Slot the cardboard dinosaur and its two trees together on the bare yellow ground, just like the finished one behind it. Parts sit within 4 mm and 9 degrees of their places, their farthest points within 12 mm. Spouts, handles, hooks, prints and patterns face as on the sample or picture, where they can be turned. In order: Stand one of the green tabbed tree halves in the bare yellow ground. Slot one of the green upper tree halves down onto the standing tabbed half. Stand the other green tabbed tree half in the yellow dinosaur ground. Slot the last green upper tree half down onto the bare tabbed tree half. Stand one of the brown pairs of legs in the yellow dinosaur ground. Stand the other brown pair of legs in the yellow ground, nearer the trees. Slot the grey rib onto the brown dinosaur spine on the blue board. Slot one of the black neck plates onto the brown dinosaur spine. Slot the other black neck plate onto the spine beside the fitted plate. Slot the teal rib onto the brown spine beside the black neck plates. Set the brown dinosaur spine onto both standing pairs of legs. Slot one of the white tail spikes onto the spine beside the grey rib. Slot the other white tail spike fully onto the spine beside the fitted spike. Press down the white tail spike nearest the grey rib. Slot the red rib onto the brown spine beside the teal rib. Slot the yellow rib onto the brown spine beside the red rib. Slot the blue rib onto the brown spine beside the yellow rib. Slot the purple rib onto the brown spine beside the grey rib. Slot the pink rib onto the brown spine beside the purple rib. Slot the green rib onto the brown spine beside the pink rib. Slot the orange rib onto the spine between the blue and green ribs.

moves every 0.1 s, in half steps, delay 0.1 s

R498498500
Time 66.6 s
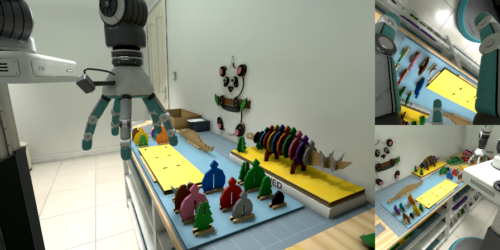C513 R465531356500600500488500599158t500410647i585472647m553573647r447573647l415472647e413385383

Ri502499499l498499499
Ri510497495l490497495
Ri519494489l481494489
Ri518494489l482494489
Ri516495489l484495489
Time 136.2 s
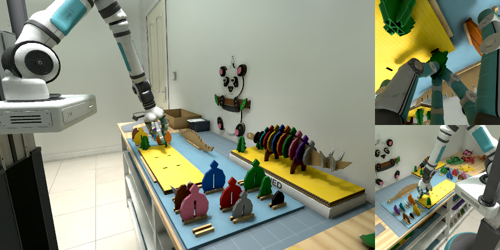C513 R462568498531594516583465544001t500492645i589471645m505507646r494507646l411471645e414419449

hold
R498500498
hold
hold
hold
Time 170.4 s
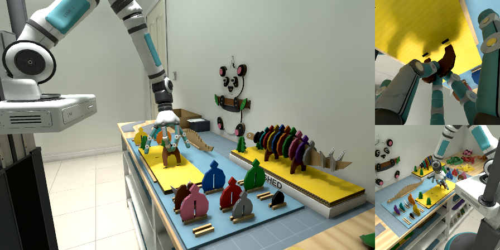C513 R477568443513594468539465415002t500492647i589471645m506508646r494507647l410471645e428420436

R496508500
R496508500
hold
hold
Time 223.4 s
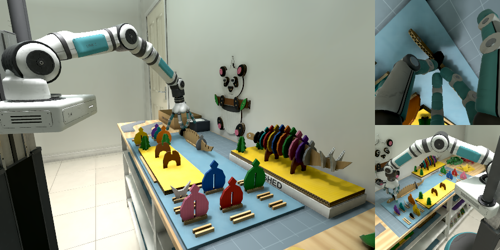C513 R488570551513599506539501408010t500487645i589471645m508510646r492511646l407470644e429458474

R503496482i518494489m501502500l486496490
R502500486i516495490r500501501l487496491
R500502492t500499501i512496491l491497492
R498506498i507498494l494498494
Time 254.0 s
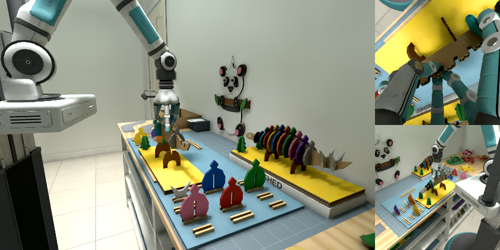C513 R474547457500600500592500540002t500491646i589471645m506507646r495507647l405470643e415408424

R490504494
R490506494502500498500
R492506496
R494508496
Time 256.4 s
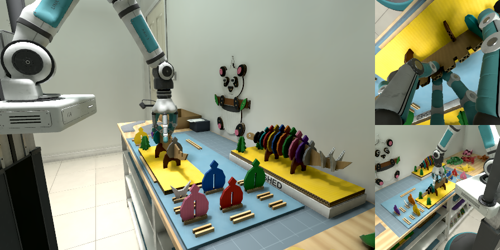C513 R472557456501600500592499540002t500491646i589471645m506507646r495507647l405470643e419411427

R498512498
R498512498
hold
R496508500
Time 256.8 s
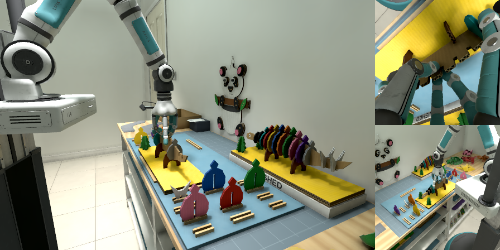C513 R472558456501600500592499540002t500491646i589471645m506507646r494507647l405470643e421412427

Rt500521486m487485487r515480482
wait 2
R496504498t500512493m493491494r509488492l497499498
R496502498t500501499m499499499r501499499l499500500
Rt500499500m500501500r500501500
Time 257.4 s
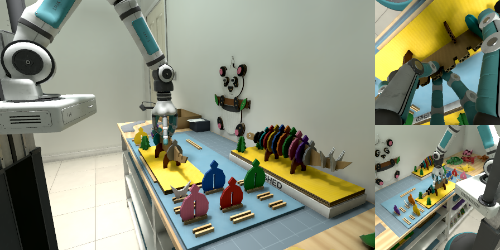C513 R472558456501600500592499540003t500491646i589471645m506508647r494507648l406470644e421412427

hold
Rt500500499m500500499r500500499
Rt500499499m500500499r500500499l501500500
Rt500496499i504499498m502502499r498503499l497499498
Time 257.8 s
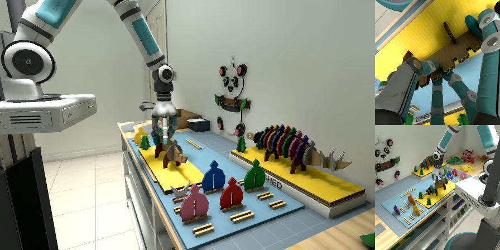C513 R472559457501600500592499540006t500489646i589471645m507509647r493509648l405470643e421412428

Rt500496500l498499499
Rm501502500l497499498
R500496498t500499501i511497494r499502500l492497494
R500488498i513496492
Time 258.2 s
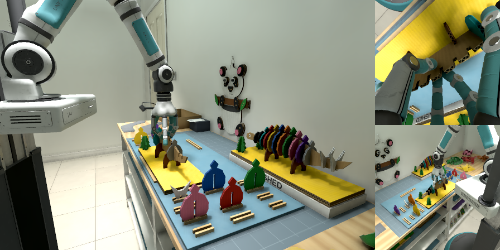C513 R472559456501600500592499540013t500485646i593470643m508511646r491512647l403469642e421412428

R498478498i513496491l487495490
R498460498i511496491l490497492
R498444502500502500500i508497493
R495438518500508500500i506498495m500501501l495499496
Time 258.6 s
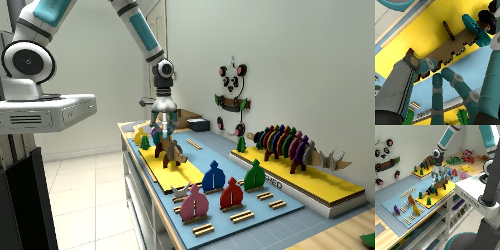C513 R472552457501600500592499539013t500485646i608465633m508511646r491512647l393465635e418410426

R491444538500514500500l495498495
R486460562500526500500
R483478583500540500500
R479496593500552500500
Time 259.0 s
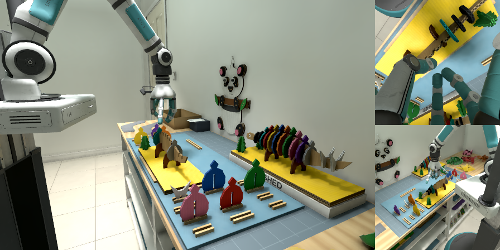C513 R469542467501600500597499524014t500485646i613463629m508512647r491513647l388464630e410407425

R479506595502558500500
R481512593502562502500
R481514591502564502500
R481514589502564500500
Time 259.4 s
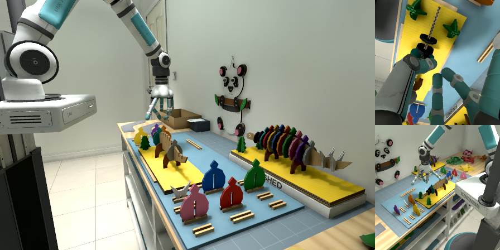C513 R465544489500600499598500480014t500485646i613463629m508512647r491513647l388463629e412411435

R481512589502564500500
R481516589502564500500
R481520589502564500500
R481526593502562500500
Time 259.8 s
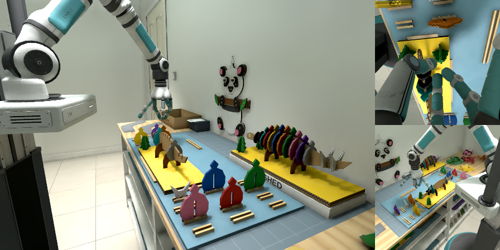C513 R461548509500600499577499436014t500485646i613463629m508512647r491513647l388463629e414417447

R481534591502558500500
R483550581502548500500
R484560565502538498500
R489562538502522498500
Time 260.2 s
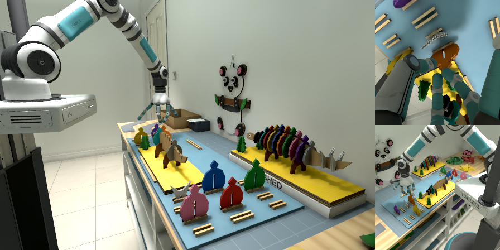C513 R458558528500600499546499411014t500485646i613463629m508512647r491513647l388463629e416428460

R494558514
R498542502
R498524498
R498510498
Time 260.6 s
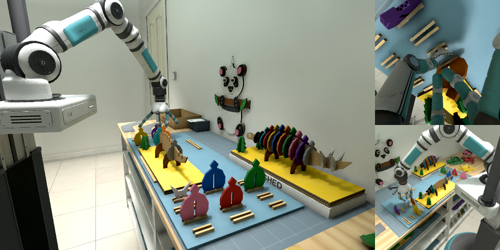C513 R457569532500600499540499408014t500485646i613463629m508512647r491513647l388463629e418437467

hold
hold
R500496496
hold
hold
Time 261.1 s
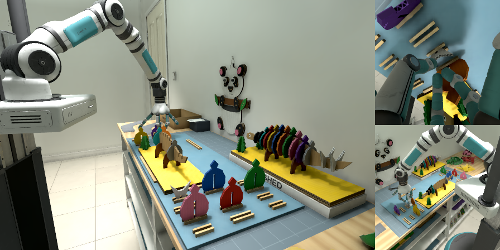C513 R457570532500600500540500408014t500485646i613463629m508512647r491513647l388463629e418437467

R498508498
R500518498
R500528498
R500534498
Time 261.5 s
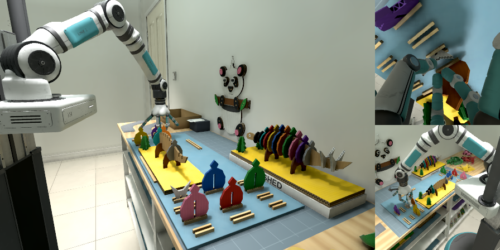C513 R457573532500600500540500408014t500485646i613463629m508512647r491513647l388463629e419439468

R498534498
R498532498t500501500m499498500r501498500
R498520498t500505500m497495500r503496500
R498510498r503496500
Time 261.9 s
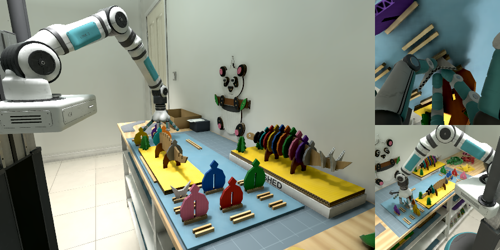C513 R457580532500600500540500408013t500486646i613463629m508511647r491512647l388463629e421444471

R498502498t500505500m496495499r504495499
Rt500502500m496494501r504495499
Rt500501499m498498498r502498499
Rt500510494i497501502m493492493r506493494l502501502
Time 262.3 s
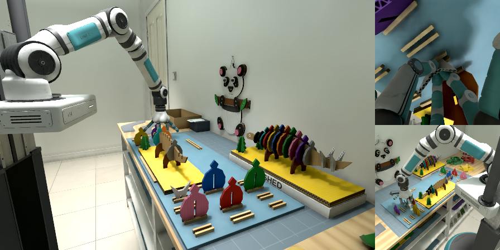C513 R457581532500600500540500408005t500489647i613463629m506508650r493509648l388463629e421445471

Rt500519487i494502505m489486486r511487488l504502504
Rt500523484i494502505m486482484r513483485l506502505
R500496498i494502505l506502505
R500488498t500521485i494502505l506502505
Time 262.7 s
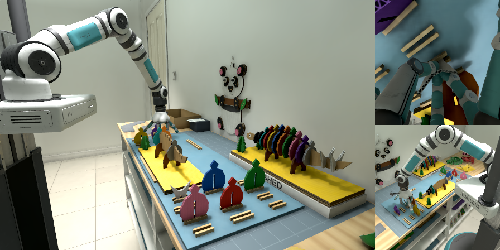C513 R457581532500600500540500408002t500491646i607465634m506507647r494507646l392465633e421445471

R498474498i494502504l506502505
R498454498i494502504l506502504
R498436496i494502504l506502504
R500412492i493502504l507502504
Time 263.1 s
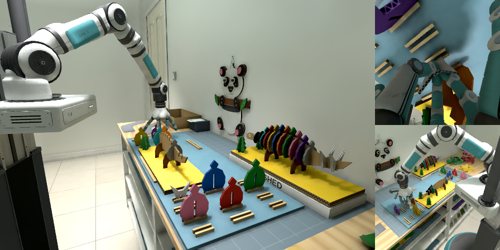C513 R457574532500600500540500408002t500491646i600468639m506507647r494507646l399467639e420441470

R502396486i493502504l507502504
R507394464i493502504l507502504
R516402439t500520486l507502504
R523420413i496501502
